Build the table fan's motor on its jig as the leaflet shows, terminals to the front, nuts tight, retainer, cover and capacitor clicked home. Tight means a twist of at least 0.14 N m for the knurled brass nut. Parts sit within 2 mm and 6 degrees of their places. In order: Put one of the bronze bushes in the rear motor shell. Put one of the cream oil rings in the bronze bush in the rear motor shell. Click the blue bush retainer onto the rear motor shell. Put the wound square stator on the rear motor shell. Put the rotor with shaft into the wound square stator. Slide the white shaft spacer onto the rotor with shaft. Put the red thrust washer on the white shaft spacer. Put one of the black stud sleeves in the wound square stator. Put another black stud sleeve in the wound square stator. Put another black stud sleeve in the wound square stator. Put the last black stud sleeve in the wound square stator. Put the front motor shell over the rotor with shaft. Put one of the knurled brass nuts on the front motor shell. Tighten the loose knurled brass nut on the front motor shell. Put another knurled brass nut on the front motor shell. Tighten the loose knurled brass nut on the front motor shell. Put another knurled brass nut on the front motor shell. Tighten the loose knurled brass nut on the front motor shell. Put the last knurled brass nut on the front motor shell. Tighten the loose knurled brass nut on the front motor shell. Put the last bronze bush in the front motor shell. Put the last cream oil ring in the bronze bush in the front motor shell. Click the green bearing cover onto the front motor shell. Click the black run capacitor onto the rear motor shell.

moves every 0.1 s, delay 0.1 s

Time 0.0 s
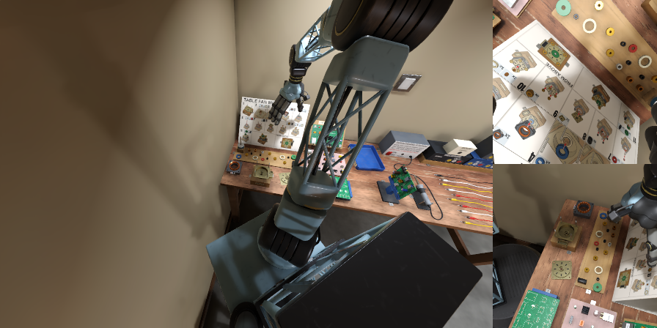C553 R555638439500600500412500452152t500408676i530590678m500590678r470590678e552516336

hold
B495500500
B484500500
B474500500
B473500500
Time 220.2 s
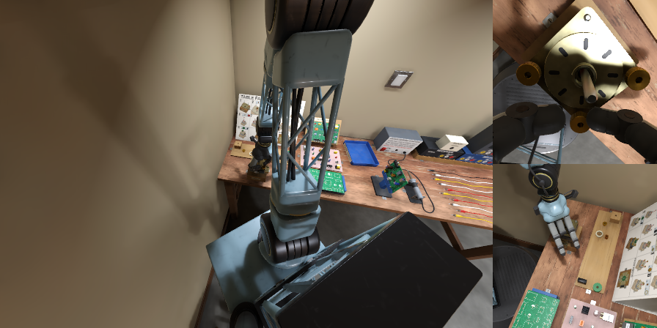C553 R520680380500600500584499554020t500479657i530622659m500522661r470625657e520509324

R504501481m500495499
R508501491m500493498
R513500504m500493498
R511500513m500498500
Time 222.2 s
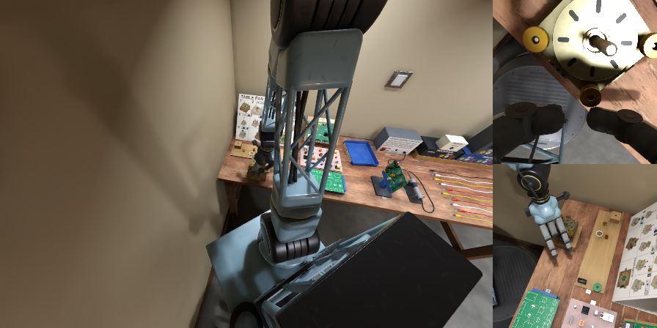C553 R523680374500600500584499554018t500479658i530622659m500520660r470625657e521508321

R505500503m500501500
hold
hold
R499500507
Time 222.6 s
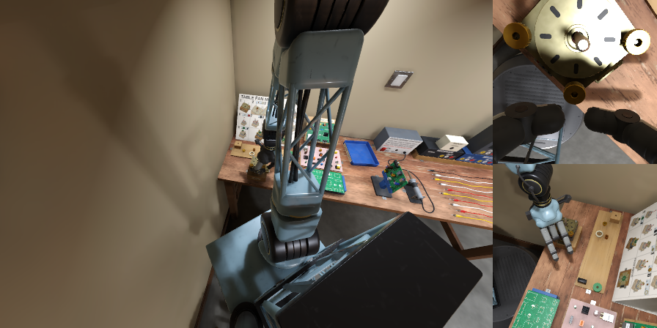C553 R526680375500600500584500554017t500478658i530622659m500519660r470625657e522508322

R498500513
R496500516
R495500517
R496501520
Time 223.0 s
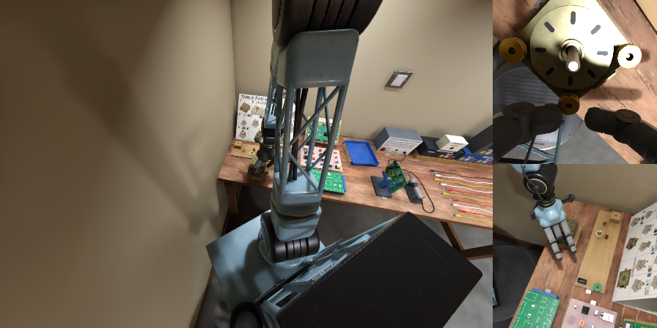C553 R525680379500600500584500554020t500476659i530622659m500519660r470625657e521509325

R496502519t500504499
R492501510t500506498
R488500495t500505498
R490499487t500502499
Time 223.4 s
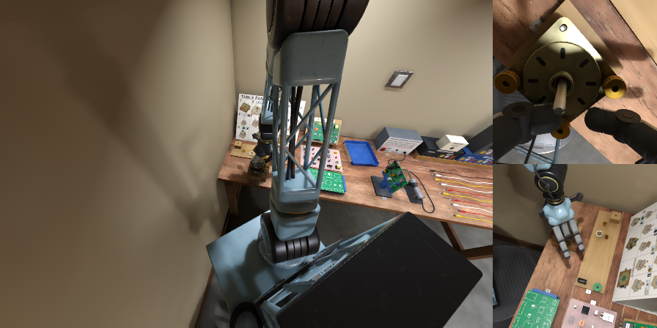C553 R522680385500600500584500554019t500477658i530622659m500519660r470625657e519510328

R497500485t500500501
R504500484t500499500
R506500483
R505501479
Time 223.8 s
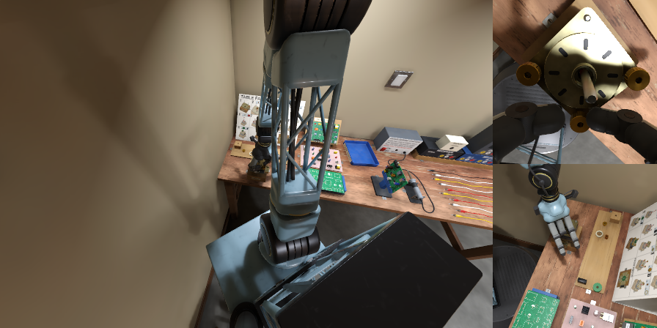C553 R520680380501600500584499554020t500479658i530622659m500522661r470625657e519509324

R504501481m500495499
R508501491m500493498
R513500504m500493498
R511500513m500499500
